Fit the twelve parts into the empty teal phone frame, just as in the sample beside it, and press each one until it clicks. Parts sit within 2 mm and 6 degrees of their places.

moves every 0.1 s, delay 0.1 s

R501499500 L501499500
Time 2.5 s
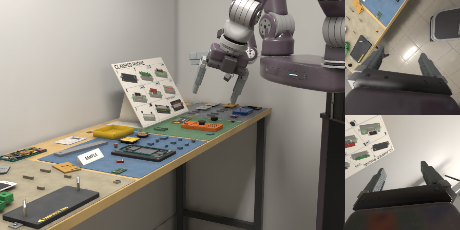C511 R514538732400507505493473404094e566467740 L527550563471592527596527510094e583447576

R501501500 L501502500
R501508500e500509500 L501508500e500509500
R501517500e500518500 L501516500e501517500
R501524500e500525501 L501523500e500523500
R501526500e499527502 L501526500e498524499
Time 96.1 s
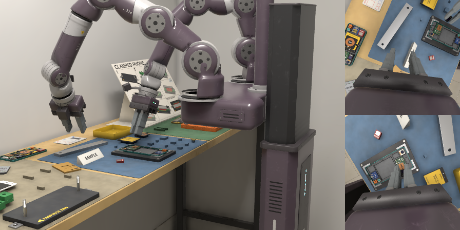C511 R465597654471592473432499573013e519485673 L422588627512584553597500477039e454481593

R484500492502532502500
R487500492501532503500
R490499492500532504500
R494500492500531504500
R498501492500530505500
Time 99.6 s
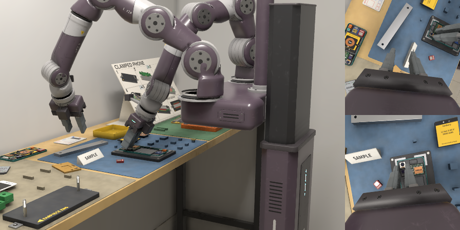C511 R459604645452585523545501589017e519497649 L422588627512584553597500477039e454481593

R500497500
hold
hold
hold
R502499501500500500483
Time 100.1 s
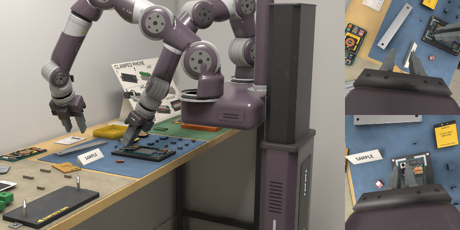C511 R459603645452585523545501589017e519495649 L422588627512584553597500477039e454481593

hold
hold
hold
R501502500
R501506500
R501508500
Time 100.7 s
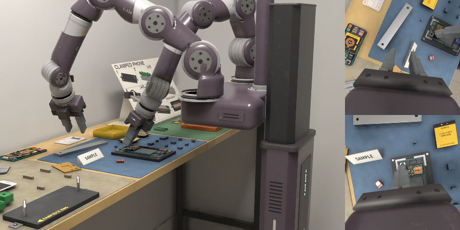C511 R459603645453585524545501589000e519496649 L422588627512584553597500477039e454481593

R501508500
R501509500
R501511501
R501513501
hold
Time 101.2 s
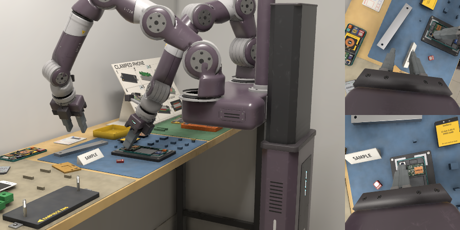C511 R459605645452584524545501589000e519498649 L423587627512584553597500477039e454481593

hold
R501504501 L509502499500499500500
R501495501 L521504498500497500503
R503486505 L535507496500493500500
R507477510499501500539 L544508494500489500500
